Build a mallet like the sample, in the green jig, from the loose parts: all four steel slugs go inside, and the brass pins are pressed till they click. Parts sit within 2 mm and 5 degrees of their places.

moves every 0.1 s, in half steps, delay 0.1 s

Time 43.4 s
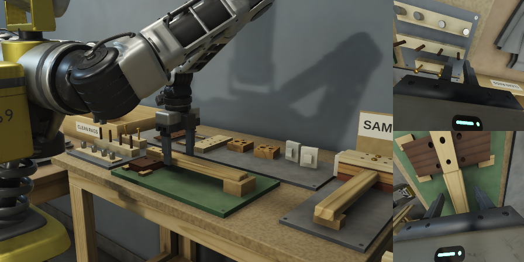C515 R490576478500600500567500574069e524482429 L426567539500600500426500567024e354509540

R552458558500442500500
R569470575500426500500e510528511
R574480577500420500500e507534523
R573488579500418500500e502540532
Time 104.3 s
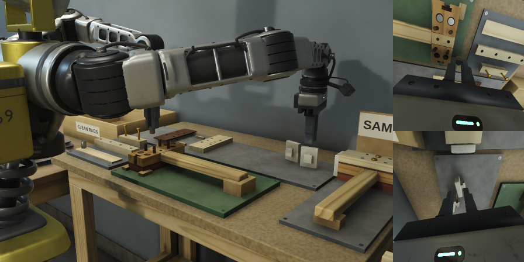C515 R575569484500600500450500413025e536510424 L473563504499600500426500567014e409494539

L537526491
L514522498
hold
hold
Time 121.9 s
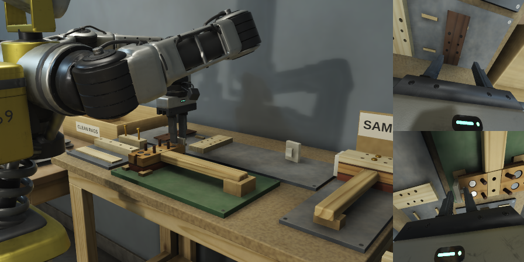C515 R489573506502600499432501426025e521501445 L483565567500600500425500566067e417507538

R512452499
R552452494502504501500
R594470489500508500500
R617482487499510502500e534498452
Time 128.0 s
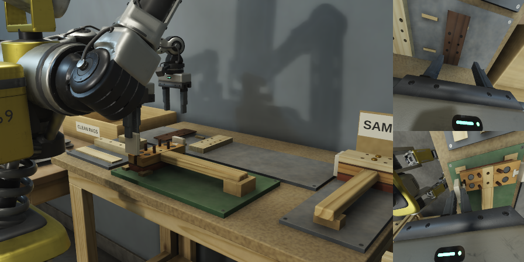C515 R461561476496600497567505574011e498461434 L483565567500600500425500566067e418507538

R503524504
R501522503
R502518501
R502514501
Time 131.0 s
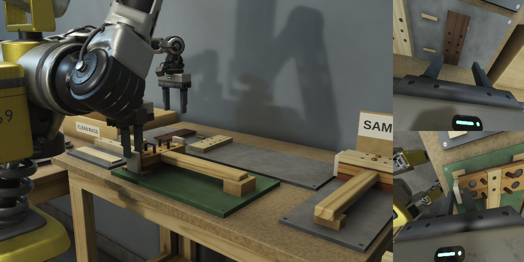C515 R461574476500600500568500573024e484460441 L483565567500600500425500566067e418507538

R507456494 L503518470
R532450475 L504522464e489498504
R560456453 L503522470e490496502
R577466441 L502514481
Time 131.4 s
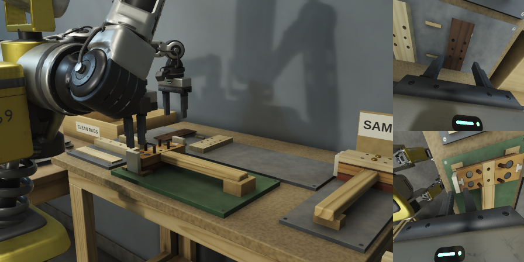C515 R466565473500600501568499573024e488456434 L484569562500600500425500566067e416507539

R580474438
R580478438
R581482437e570516398
R583486437e588540389 L498500499
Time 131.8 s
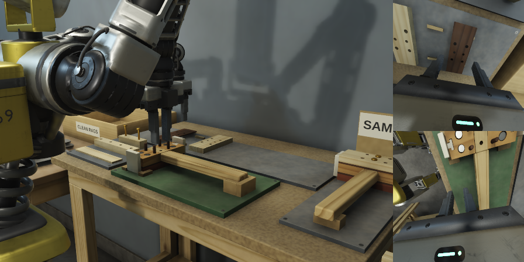C515 R482560460500600501568500573024e501454414 L484570560500600500425500566067e416507539

R584492436e593564383
R584496436e585584376
R584500436e571600374
R583504437e556620378
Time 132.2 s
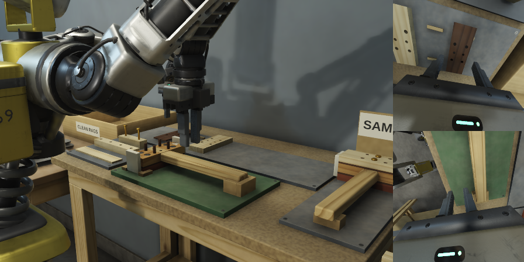C515 R500558446499600501568500573024e519466389 L484570560500600500425500566067e415507540

R581508441e540630388
R565508451e521612417
R548508465e508580446
R526504482e501542474
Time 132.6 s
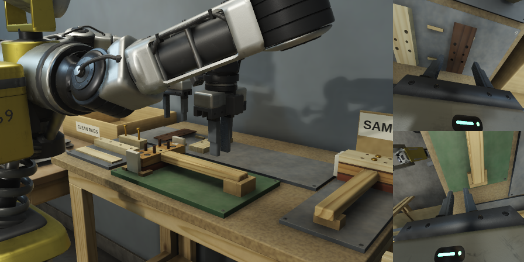C515 R514559434499600501568500573024e528492365 L484570560500600500425500566067e415507540

hold
hold
hold
L502514501
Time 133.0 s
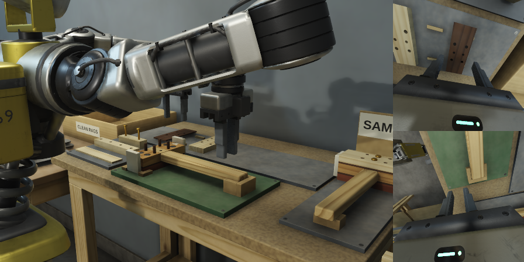C515 R516560433500600501568500573024e528497362 L484570560500600500425500566067e415507540

L502530501
L499550502
L499556502
L500550500
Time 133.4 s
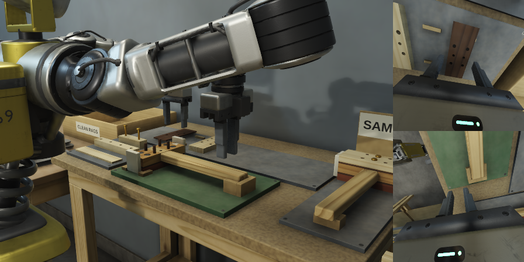C515 R516560433500600500569500573024e528497362 L484577560500600500425500566067e416510540

L501534498
L500518500
hold
hold
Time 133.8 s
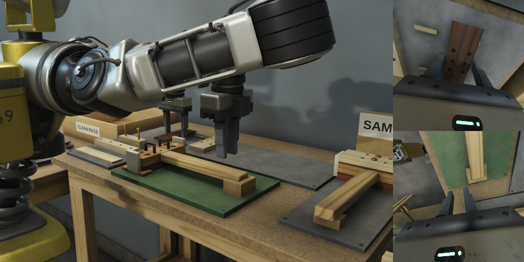C515 R516560433500600500569500573024e528497362 L484583560500600500425500566067e416514540

hold
L500500500500500500460
L500500500500500500460
L500500500500500500490
L500500500500500500490
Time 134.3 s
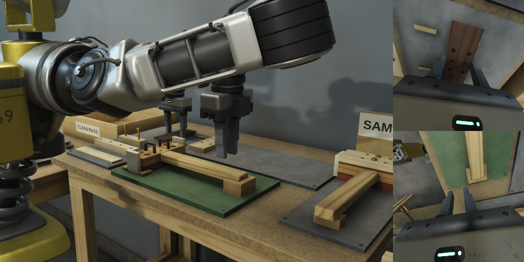C515 R516560433500600500569500573024e528497362 L484583560500600500425500566057e416514540

L499490493500500500490
L497470483
L495454455
L490452418
L487456392
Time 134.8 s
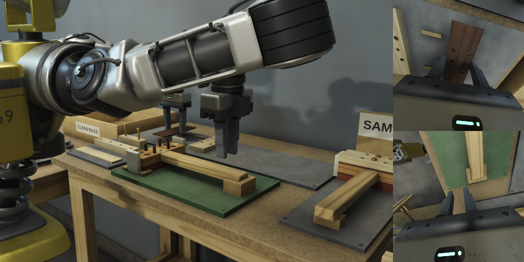C515 R516560433500600500569500573024e528497362 L483578556500600500425500566057e414510541

L486460389500502500500e485460499
L486462389e491462496
L486464389e500462491
L487470388
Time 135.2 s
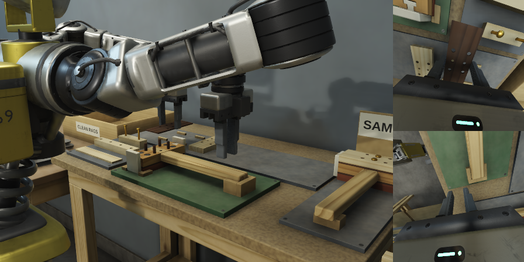C515 R516560433500600500569500573024e528497362 L481570536500600501426500567057e410502541

L488484386
L486494385
L486500385
L489502397
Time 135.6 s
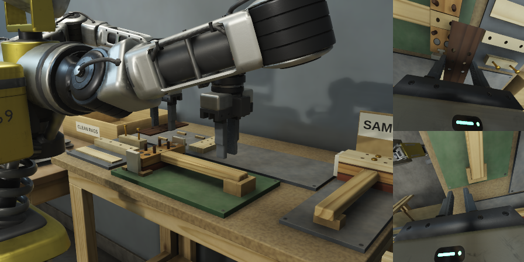C515 R516560433500600500569500573024e528497362 L477565509500600501426500567057e413496538

L491502421
L494502451e520488485
L497500479
hold
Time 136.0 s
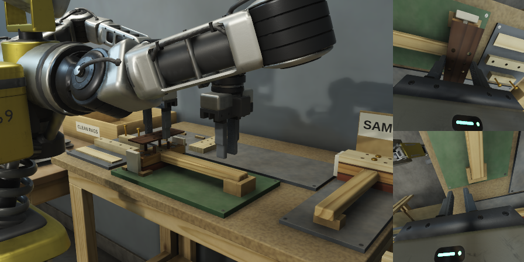C515 R516560433500600500569500573024e528497362 L475566492500600500426500567057e419494534

hold
hold
L500508500
L499514502
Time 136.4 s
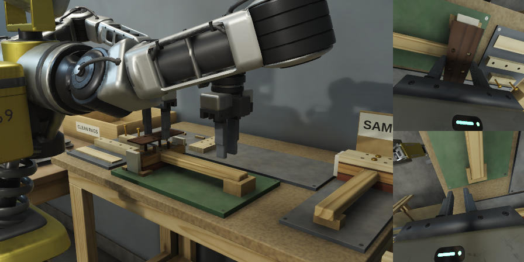C515 R516560433500600500569500573024e528497362 L475566491500600500426500567057e419493534

L499516502
L502514501
L500512500
L500510500
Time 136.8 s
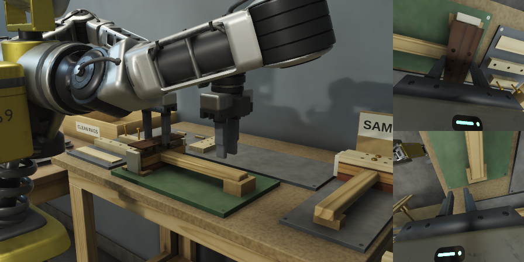C515 R516560433500600500569500573024e528497362 L475569491500600500426500567057e420495534

L500506500
hold
hold
L500508500
L500518500
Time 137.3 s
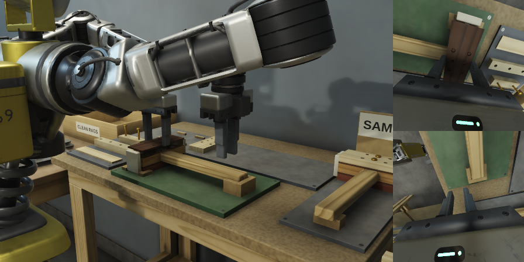C515 R516560433500600500569500573024e528497362 L475570491500600500426500567057e420496534

L498520499
L498516499
L500508500
hold
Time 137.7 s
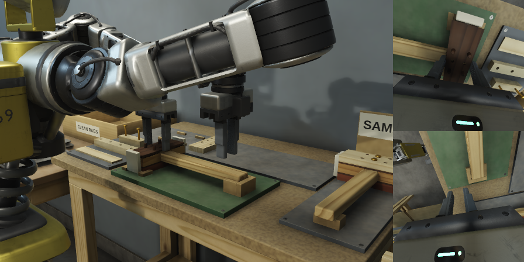C515 R516560433500600500569500573024e528497362 L475574491500600500426500567057e421497534

hold
hold
L500500500500500500511
hold
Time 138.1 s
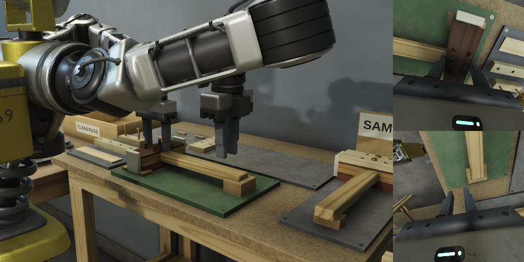C515 R516560433500600500569500573024e528497362 L475574491500600500426500567057e421498534

hold
hold
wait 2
L500478500
L504458506
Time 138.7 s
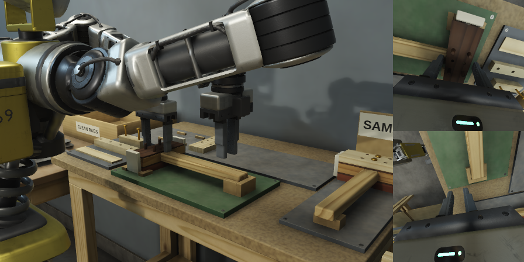C515 R516560433500600500569500573024e528497362 L475574491500600500426500567068e421498534

L526454530
L548464554
L561476567499498502500
L567488574
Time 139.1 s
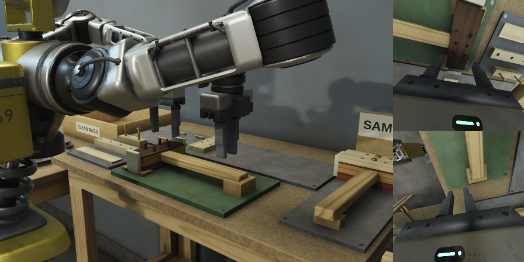C515 R516560433500600500569500573024e528497362 L480565497500600500426500567068e420495534

L569498575e528516487
L568504576501498498500e535518483
L569510575e539522479
L569514575
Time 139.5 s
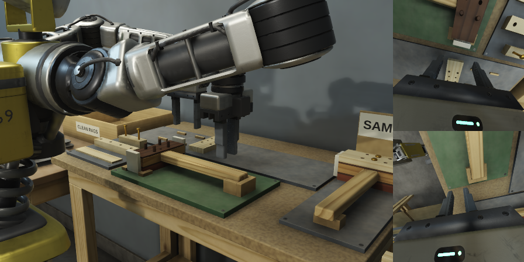C515 R516560433500600500569500573024e528497362 L495564513500600499425500566068e426499532

L567518574
L564522570503498499500
L550520557
L535516539
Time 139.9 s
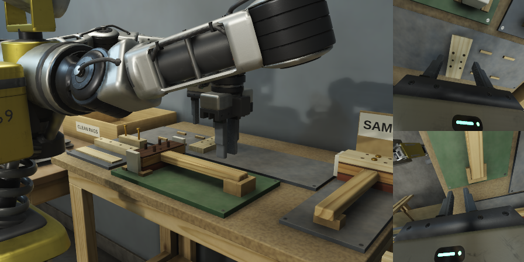C515 R516560433500600500569500573024e528497362 L510568530500600500424500565068e437507524

L519510520
hold
hold
hold
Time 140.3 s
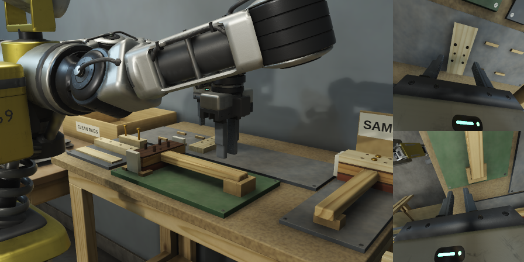C515 R516560433500600500569500573024e528497362 L513570533500600500424500565068e443511518

L499514502
L498532504
L498554504
L499562502
